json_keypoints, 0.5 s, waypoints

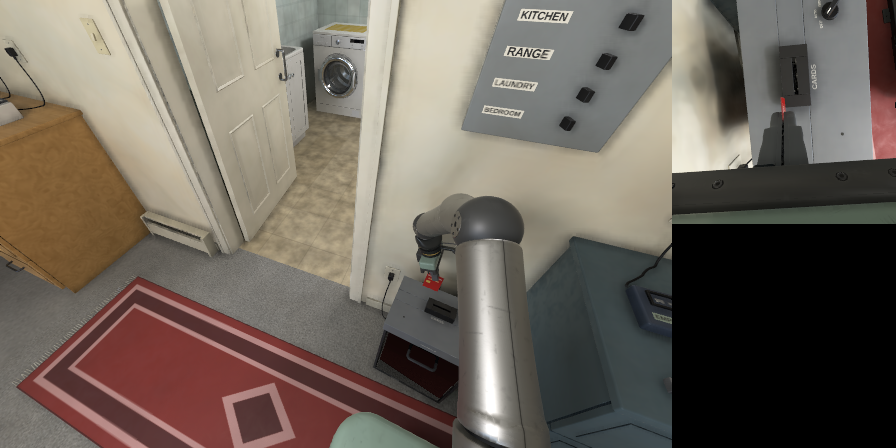R 616 99 654, -1 -36 -93, -100 6 -1, 0. Base. Head 25 45. Camera 6 184 1423, 64 30 -71, 42 -91 0
{"arm": {"points": [616.8, 141.3, 766.2, 625.9, 98.0, 654.2, 606.0, 99.1, 654.0]}, "base": [0.0, 0.0, 0.000], "head": [0.436, 0.787]}

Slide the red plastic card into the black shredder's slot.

{"arm": {"points": [618.9, 143.6, 747.8, 626.0, 99.4, 636.0, 605.8, 100.7, 636.1]}, "base": [0.0, -0.2, 0.000]}
